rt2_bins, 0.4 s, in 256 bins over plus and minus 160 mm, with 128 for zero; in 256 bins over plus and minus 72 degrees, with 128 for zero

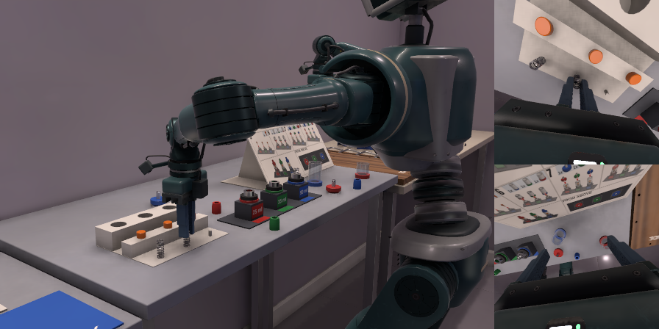R 419 -317 217, 0 0 -100, -1 -100 0, 110. L 353 371 38, 0 0 -100, 26 -97 0, 14. Base. Camera -346 1084 406, 59 -78 -22, -80 -60 0

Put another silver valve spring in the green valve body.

0 128 128 128 128 128 128 0 128 122 150 128 128 128 255 128 128 128
